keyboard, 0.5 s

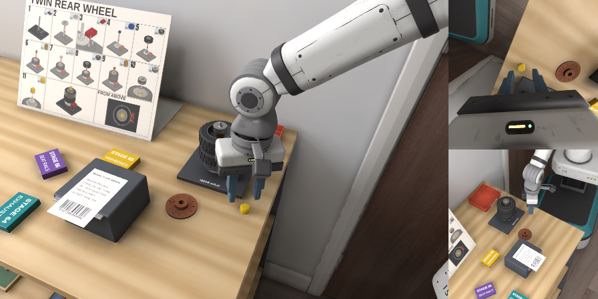R 58 443 410, 0 100 0, -98 0 -18, 38. Camera 492, 3 63 77, 100 -4 0

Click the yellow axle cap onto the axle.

> d4 f14 s1 q1
